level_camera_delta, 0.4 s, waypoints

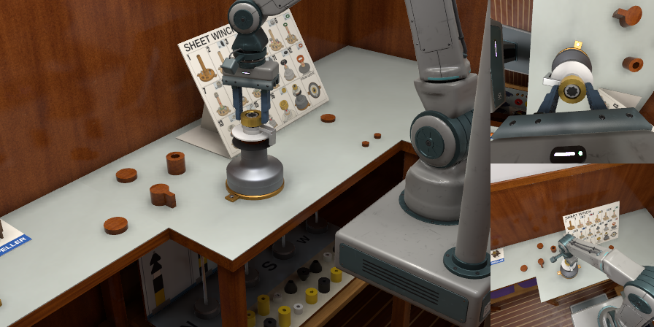R -12 632 1342, 0 100 0, -93 0 38, 49. Base. Camera 806, -2 49 87, 100 4 0

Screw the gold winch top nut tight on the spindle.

R499501501499601500489
